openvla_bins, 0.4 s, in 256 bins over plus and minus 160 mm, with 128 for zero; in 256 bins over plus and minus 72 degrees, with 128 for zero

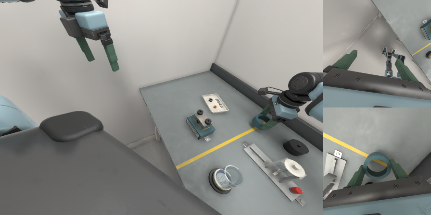R 471 61 497, 0 66 75, 43 -68 59, 71. L -190 -146 342, 0 66 75, 85 40 -35, 110. Base. Camera 1288, 0 -66 -75

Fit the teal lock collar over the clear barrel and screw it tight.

86 129 74 129 88 81 138 128 128 128 128 128 128 255 128 128 128
